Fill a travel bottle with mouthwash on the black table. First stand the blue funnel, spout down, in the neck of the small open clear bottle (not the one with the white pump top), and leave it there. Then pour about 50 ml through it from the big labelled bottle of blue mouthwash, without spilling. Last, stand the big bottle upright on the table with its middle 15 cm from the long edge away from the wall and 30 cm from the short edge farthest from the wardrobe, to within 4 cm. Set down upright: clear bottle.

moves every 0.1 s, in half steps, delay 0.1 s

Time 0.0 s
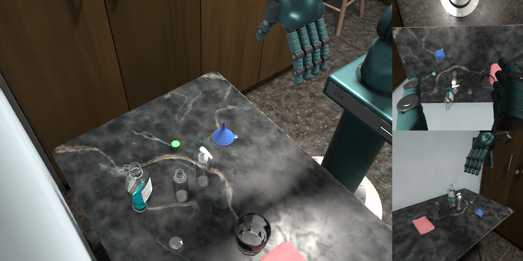C550 R542624407500600500557500418126t500424645i535574647m512574647r488574647l465574647

hold
Ri500503499l500503499
Ri500511495l500511495
Ri500517491l500517491
Ri500521487l500521487
Ri500517489l500517489
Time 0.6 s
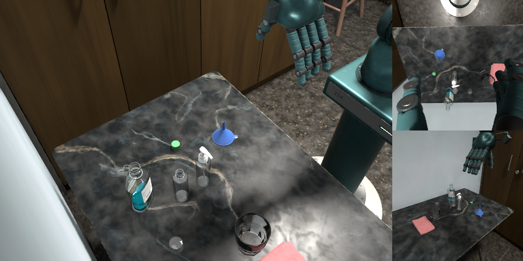C550 R542624407500600500557500418126t500424645i535589639m512574647r488574647l465589639

Ri500512492l500512492
Ri500507494l500507494
Ri500504496l500504496
hold
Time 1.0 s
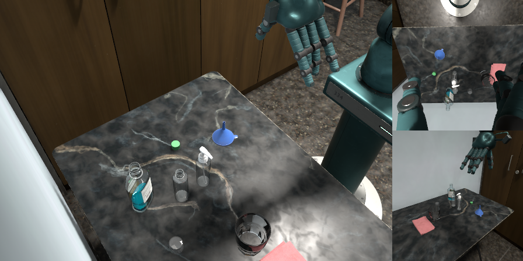C550 R542624407500600500557500418126t500424644i535601631m512574647r488574647l465601631

R498504502498504498500t500504500m500496500r500496500
R496510506496510494500t500507500m500493500r500493500
R490522514490520486500t500510500m500490500r500490500
R486532520484530478500t500511500m500490500r500490500
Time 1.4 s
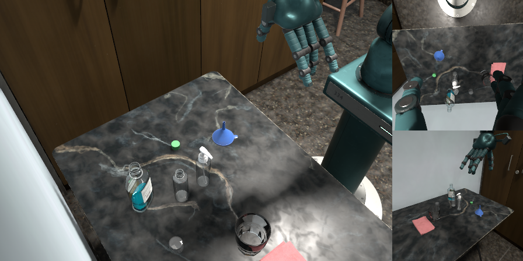C550 R542625407503600498554497416121t500429645i535602629m512568647r488568647l465602629

R481542528479540472500t500510499m500490499r500490499
R479548534477548467500t500508499m500489499r500489499
R479552536475552465500t500506500m500489500r500489500
R477556536473552463500t500506499m500489500r500489500
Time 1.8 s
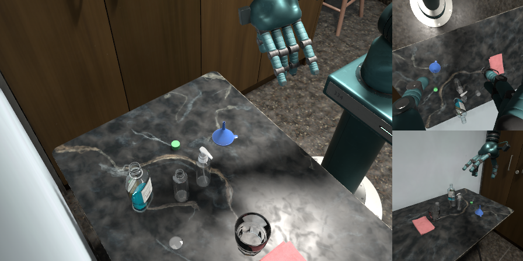C550 R538633413519596481525476406098t500439645i535602629m512555646r488555646l465602629

R479554534473552463500t500507499m500489500r500489500
R479554534475550463500t500508499m500488500r500488500
R479554536475550463500t500509500m500488500r500488500
R479556536475552463500t500510500m500489500r500489500
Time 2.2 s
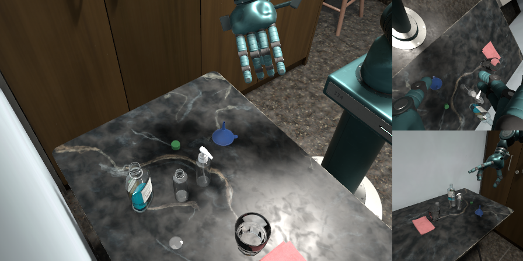C550 R534644419530584455483458411078t500445644i535602629m512542646r488542646l465602629

R481554534475552465500t500511500m500495500r500495500
R481556534475552465500t500511500m500496500r500496500
R481556536475552465500t500511500
R481556534475550465500t500510500
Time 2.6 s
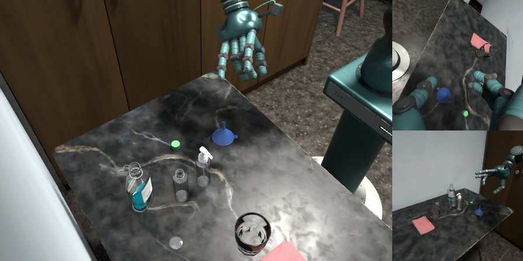C550 R530655426527566430442453433061t500455645i535602629m512534647r488534647l465602629

R483554534475550465500t500503500i500500501m500497500r500497500l500500501
R483554534475550465500t500510498i500498502m500490498r500490498l500498502
R483556534475552465500t500502500i500500501m500501500r500501500l500500501
R485556532475552465500m500501500r500501500
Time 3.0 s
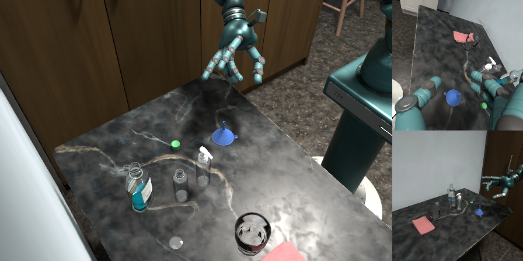C550 R527665432513547413414462467048t500463644i535602630m512529646r488529646l465602630

R485556532475552465500t500501501m500505501r500505501
R485554532477550465500
R485552530477548467500t500502500
R487546526479546470500
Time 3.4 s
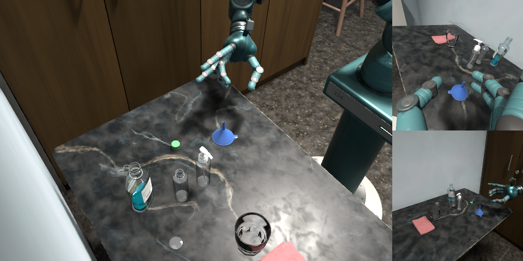C550 R523676438489530405402482505051t500464645i535603629m512532647r488532647l465603629

R490536520483536476500
R494526514488524484500
R496516508494514490500
R498506502498506496500
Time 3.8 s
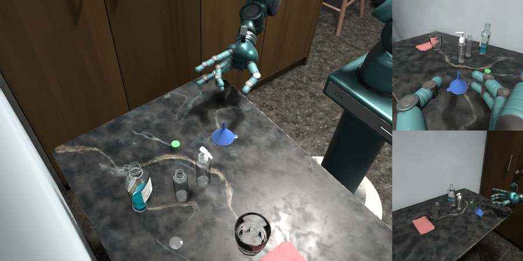C550 R521683442472523407404499529050t500464644i535603629m512533647r488533647l465603629

hold
R500500500
hold
R500502498t500502500m500498500r500498500
R496512488t500506500m500494500r500494500
R493524476t500509500m500491500r500491500
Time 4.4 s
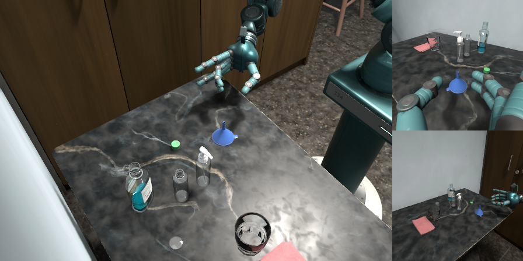C550 R521684442471522407405500530049t500465644i535603629m512532647r488532647l465603629

R489542460t500505500m500499500r500499500
R485554448t500509498i500498502m500494499r500494499l500498502
R483556444t500502500i500500499m500498500r500498500l500500499
R485548450t500504500m500495500r500495500
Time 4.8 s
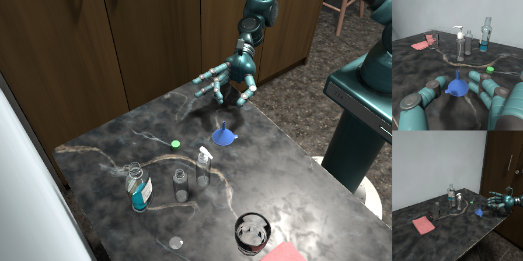C550 R518692434471522407404500530036t500472644i535602630m512526646r488526646l465602630

R487534460t500504499i500500499m500497499r500497499l500500499
R491522466t500515496i500499501m500489497r500489497l500499501
R492514478t500502500i500503497m500498500r500498500l500503497
R496508484t500504499i500503497m500497500r500497500l500503497
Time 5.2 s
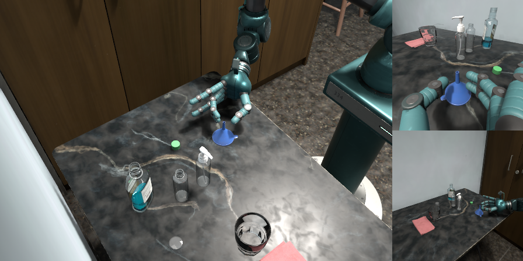C550 R516699426471522407404500530022t500478643i535598633m512519645r488519645l465598633

R498504494t500497502i500504496m500504502r500504502l500504496
Ri500503498l500503498
Ri500502498l500502498
Ri500504496m500501500r500501500l500504496
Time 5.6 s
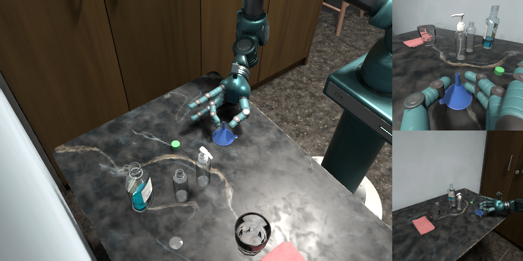C550 R515700424471522407405500530025t500478644i535599633m512521646r488521646l465599633

Rm500499500
Rt500504500m500496500r500496500
Rt500505500m500495500r500495500
Rt500505500m500495500
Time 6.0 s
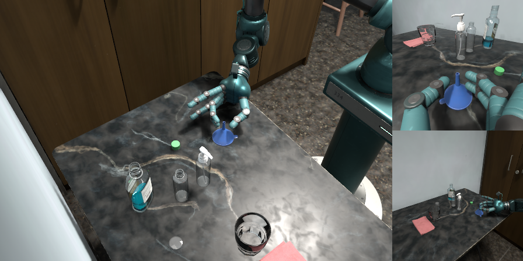C550 R515700424471522407405500530026t500477644i535602629m512520647r488521647l465602629

Rt500505500m500495500r500495500
Rt500505500m500495500r500495500
Rt500505500m500495500r500495500
Rt500505500m500495500r500495500
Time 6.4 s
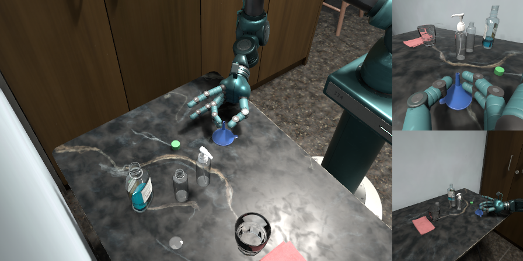C550 R515700424471522407405500530015t500482644i535602629m512515647r488515647l465602629

Rt500505500m500495500r500495500
Rt500505500m500495500r500495500
Rt500505500m500495500r500495500
Rt500500499m500499500r500495500
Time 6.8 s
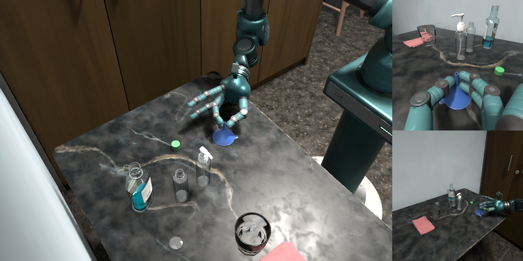C550 R515700424471522407405500530005t500487645i535602629m512510647r488509647l465602629

Rt500503499i500499501m500497498r500498499l500499501
Rt500504498i500496503m500496498l500496503
Rt500505499i500495504m500495499r500498499l500495504
Ri500494505m500497499l500494505
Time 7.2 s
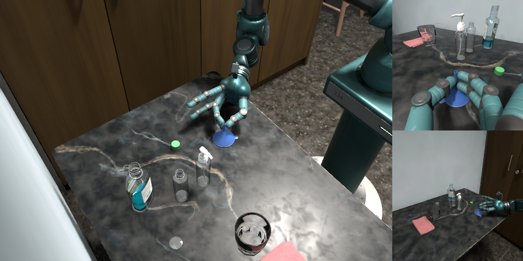C550 R515700424471522407405500530000t500488644i535601630m512507646r488506646l465601630

hold
Ri500495504l500495504
Ri500495504m500499500l500495504
Ri500494504r500499499l500494504
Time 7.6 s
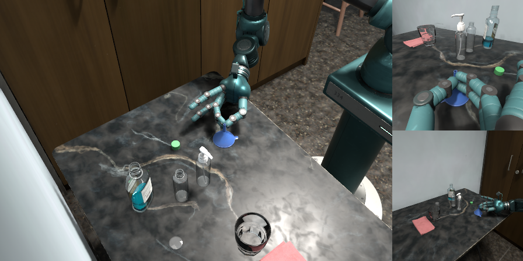C550 R515700424471522407405500530000t500492643i535596635m512504645r488505646l465596635

hold
Rt500497500i500501499m500504500r500504500l500501499
Rt500489501i500508494m500512501r500512501l500508494
Rt500485501i500510493m500516501r500516501l500510493
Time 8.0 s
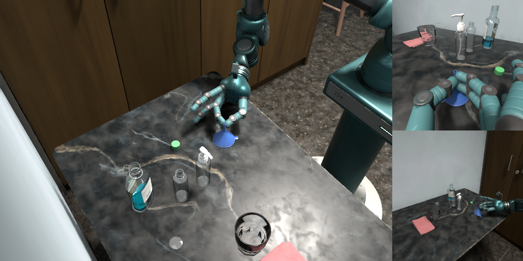C550 R515700424471522407405500530000t500492643i535590638m512505646r488505645l465590638

Ri500509494m500514501r500514501l500509494
Ri500506495l500506495
hold
Rt500497500r500501500
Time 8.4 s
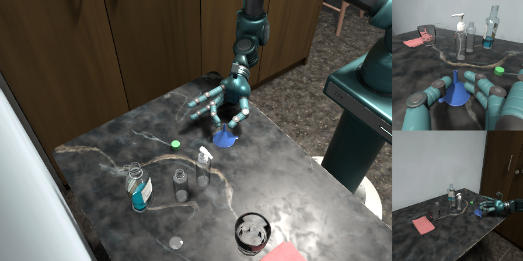C550 R515700424471522407405500530023t500479645i535601630m512520647r488520647l465601630

Ri500503497l500503497
Ri500503498
hold
R500500498i500503497
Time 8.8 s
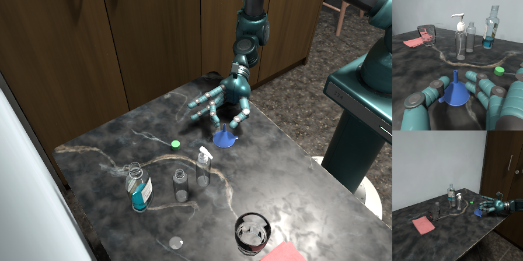C550 R515700424471522407405500530027t500477645i535601631m512521647r488521647l465600632

R500502494
R500504490i500501499
R500506488
R500504488
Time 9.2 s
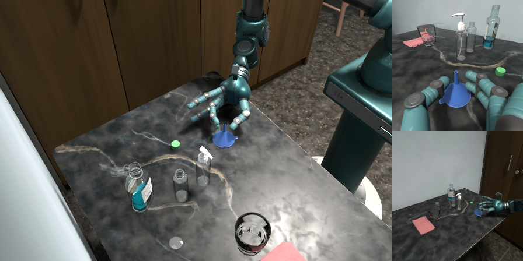C550 R515700423471522407405500530027t500477645i535603629m512521647r488521647l465600632

R500504492
hold
hold
hold
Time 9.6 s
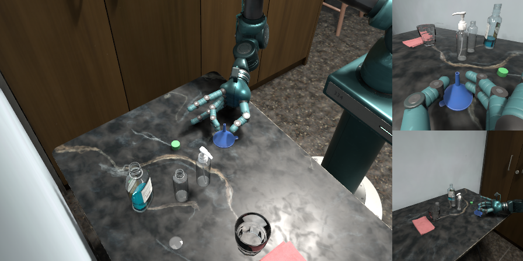C550 R515701422471522407405500530027t500477645i535603629m512521647r488521647l465600632

Rt500503500m500497500r500498500l500503497
Rt500506500m500494500r500495500
Rr500495500
Rt500505500m500494500r500495500l500503497
Rt500505500m500494500r500495500
Rt500505500m500494500r500495500
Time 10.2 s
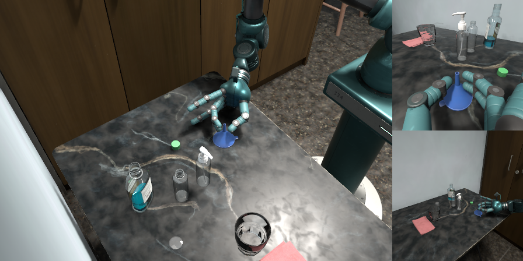C550 R515701422471522407405500530016t500482645i535603629m512515647r488516647l465599632

Rt500505500m500494500r500495500
Rt500505500m500494500r500495500
Rt500505500m500494500r500494500
Rt500502499m500498499r500498499
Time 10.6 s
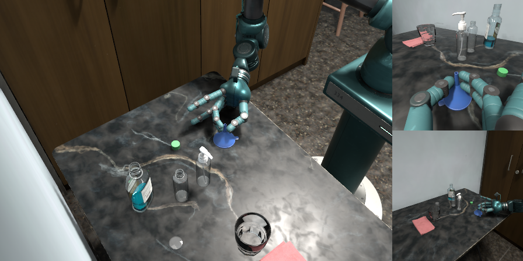C550 R515701422471522407405500530007t500485645i535603629m512509647r488512647l465599633

Rt500504498i500496504m500497498r500497498l500501499
Ri500494505l500499501
Ri500494505l500498501
Ri500495504l500498501
Ri500494504
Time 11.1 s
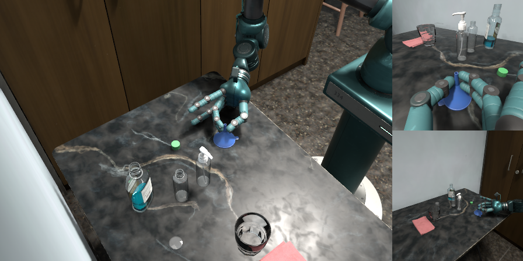C550 R515701422471522407405500530006t500486645i535598633m512509647r488512647l465597634

Ri500494504l500495504
Rl500494504
Ri500496503
R500494500
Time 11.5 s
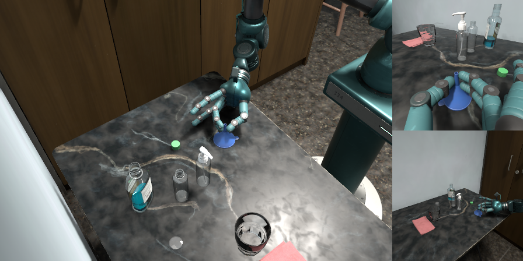C550 R515701422471522407405500530006t500486645i535592637m512509647r488512647l465593637

R500484500
R500472500504500500500
R500462500512498502500
R498460500528494505500
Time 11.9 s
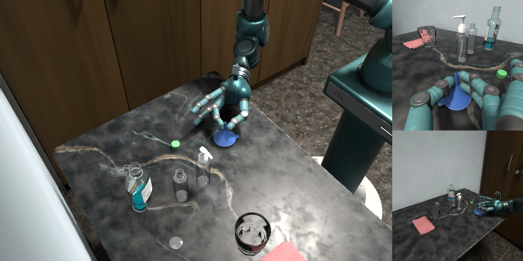C550 R515697422471524407405499530006t500486644i535589639m512509647r488511646l465589639

R498462498542492505500
R498470498554490507500
R500480498562490509500
R498488498568488509500
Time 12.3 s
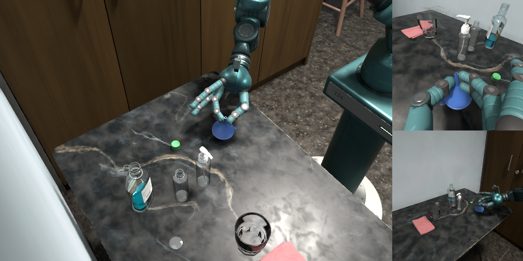C550 R515691422474545415403490524006t500486644i535589640m512509647r488511646l465589639

R498494498570488510500
R496498498570488510500
R498502496570490510500
R498504496570490510500
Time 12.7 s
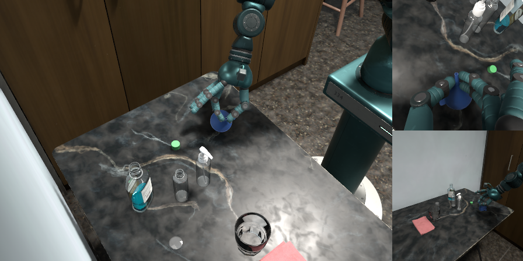C550 R515691422476581446403475505006t500486644i535589640m512509647r488511646l465589639

R498506494570490510500
R498510496570488510500
R500514494570488510500
R500522494570488510500
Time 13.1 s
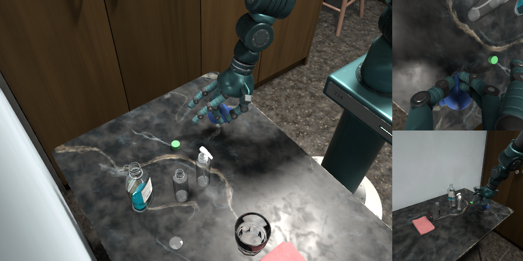C550 R514692422474595481405471488006t500486644i535589640m512509647r488511646l465589639

R500528494568490509500
R500534494562490507500
R500540496550492507500
R502546496536494505500t500504499m500496498l500499501
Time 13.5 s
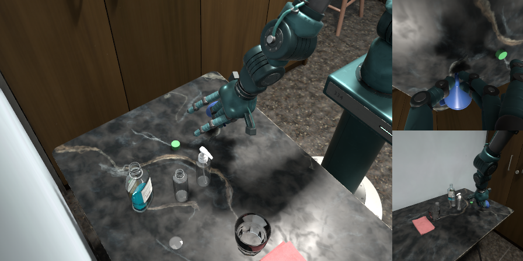C550 R514696422468592522408476469006t500486644i535589640m512509647r488511646l465589639

R502546498520496502500
R502538498510498500500
R500526500
R500516500
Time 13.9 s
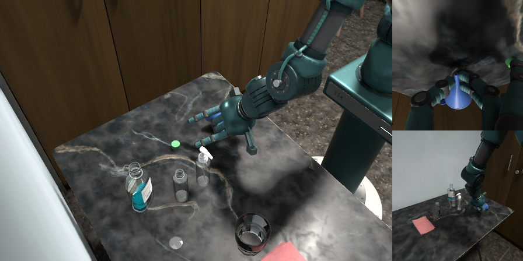C550 R514704422465587536410480462005t500486644i535589640m512509647r488511646l465589640

hold
hold
hold
Rt500503499m500497499r500499500
Rt500501500m500499500
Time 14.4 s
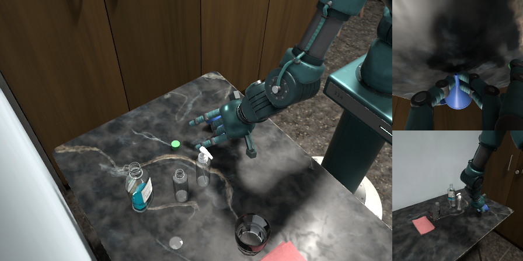C550 R514706422465586537410480462005t500486644i535589640m512509647r488511646l465588640

Rt500499500m500501500r500501500
hold
Rt500499500m500501500r500501500
Rt500498500m500501500r500502500
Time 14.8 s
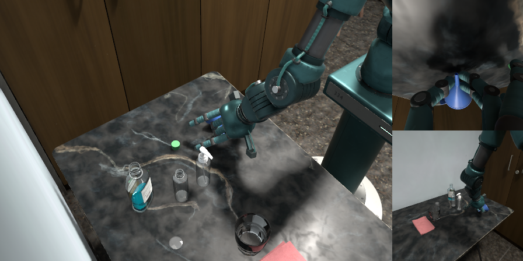C550 R514706422465586536410480462007t500485645i535589640m512510647r488512647l465588640

Rt500496500m500503500r500504500
Rt500493500i500505497m500508500r500507500l500505497
Rt500490500i500509493m500511500r500510500l500509493
Rt500488500i500510493m500513500r500512500l500511492
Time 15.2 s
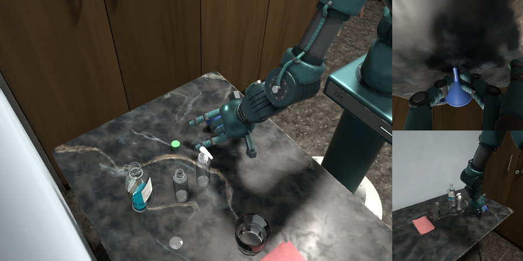C550 R514706422465586536410480462016t500482645i535592638m512515647r488516646l465591638

Rt500487500i500507494m500513500r500512500l500509493
Rt500487500i500508493m500513500r500512500l500506495
Rt500487499m500512499r500512500
Rt500486499i500504496m500512499r500512500l500501499
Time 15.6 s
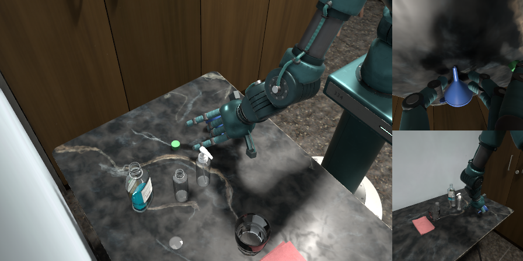C550 R514706422465586536410480462039t500471645i535598633m512528647r488528647l465601631

Rt500486499i500504496m500512500r500513500l500503497
Rt500486500m500512500r500513500
Rt500489500i500504496m500510500r500510500
Rt500492500
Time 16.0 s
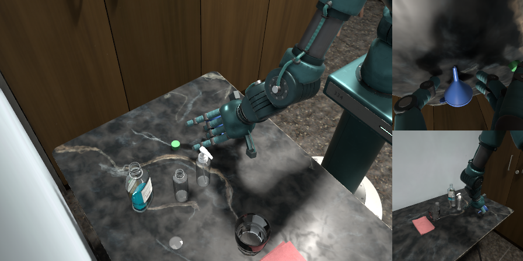C550 R514706422465586536410480462067t500457644i535599632m512542647r488543647l465600632

Rl500503498
Rr500501500
R500498500
hold
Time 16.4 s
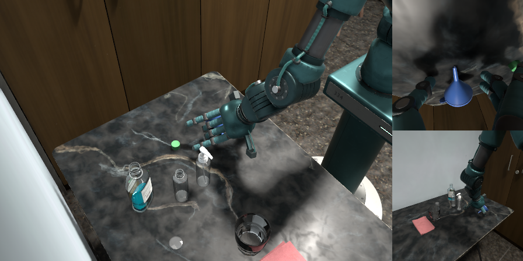C550 R514706422465586536410480462079t500450645i535599632m512548646r488548647l465601630

R500498500
R500498500i500504496
R500496500
R502488498
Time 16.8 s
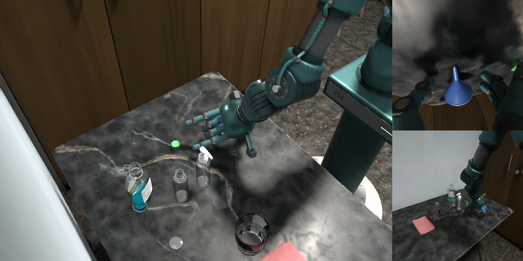C550 R514706422465586536410480462080t500450644i535599633m512548646r488549647l465602629

R504476496
R506458492i500504496
R508444492498500500500
R508440496494502498500
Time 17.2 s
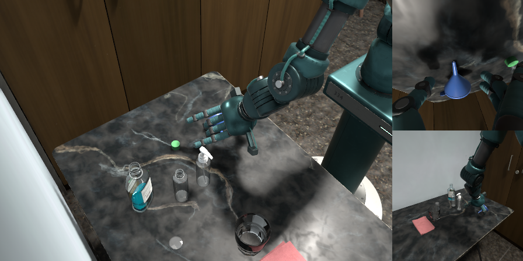C550 R515701421465586536410480462080t500450644i535598633m512548646r488549647l465602629

R506448504490504496500
R504466514480508492500i500504496
R501478524472510489500
R499486532466512487500
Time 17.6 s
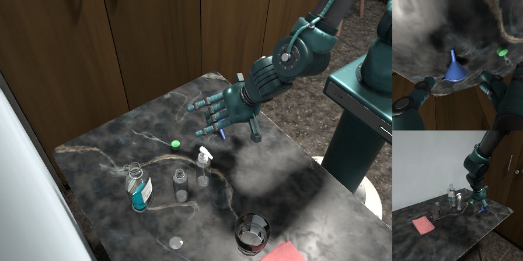C550 R516691422470591528408480467080t500450644i535598633m512548646r488549647l465602629

R499492532464512487500
R497492534462512485500i500504496
R497492534462512485500
R497492534462512485500
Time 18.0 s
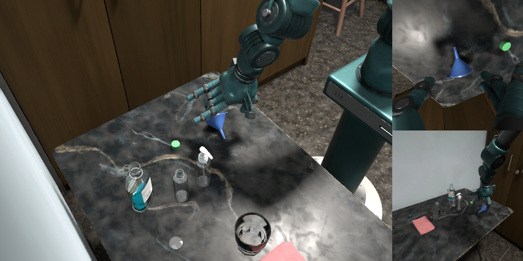C550 R516689428480598507404482480080t500450644i535598633m512548646r488549647l465602629

R499494534462512485500i500507494
R499494534462512487500
R499494534462512487500i500504496
R499494534462512485500
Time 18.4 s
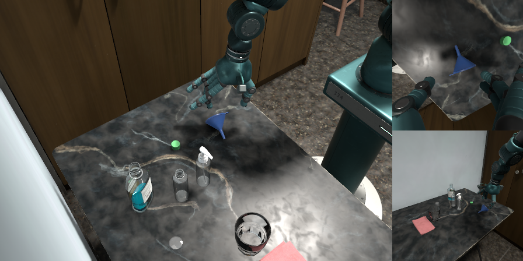C550 R516688434487598486401486491080t500450644i535601630m512548646r488549647l465602629

R499496534462512485500
R499496534464512485500i500504497
R499496532466510487500i500504496
R499496524474508489500
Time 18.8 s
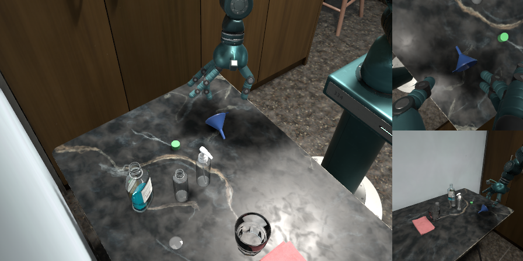C550 R516686441495591460400496503080t500450644i535601631m512548646r488549647l465602629

R500498516482506494500i500501499
hold
hold
R500502500498498500500
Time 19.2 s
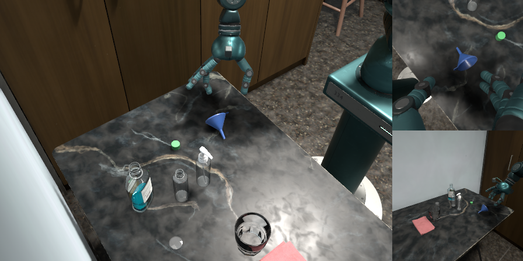C550 R516686444497587451400500506080t500450644i535603629m512548646r488549647l465602629

R496504500498494502500
R492508498498488506500
R488512494500476510500
R484516494498468514500
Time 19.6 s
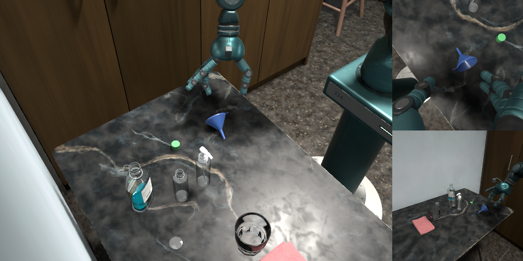C550 R516686443497586449400498502080t500450644i535603629m512548646r488549647l465602629

R482518494498464516500
R482520494498462516500
R480520492498462516500
R480522492496462516500
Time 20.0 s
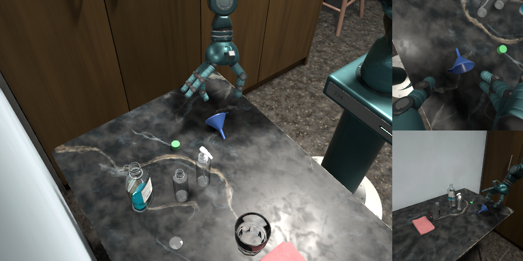C550 R512690442501586448403488478080t500450644i535603629m512548646r488549647l465602629

R482526492496466514500
R486534488498470512500
R490544480500482508500
R495548476500490504500
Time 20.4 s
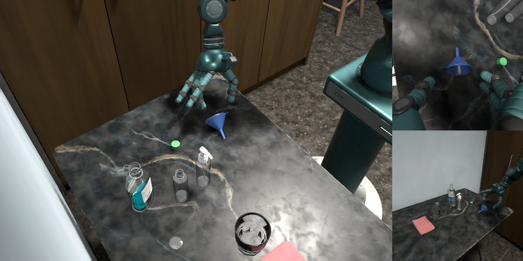C550 R509695440505585447413478456080t500450644i535603629m512548646r488549647l465602629

R498546478
R502538480
R502526484
R502516490
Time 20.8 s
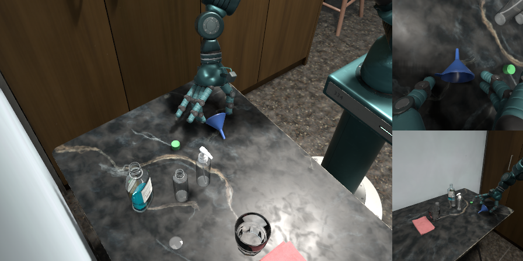C550 R508704436506585447415477452080t500450644i535603629m512548646r488549647l465602629

R500508496
hold
hold
Rt500503500m500496500r500497500
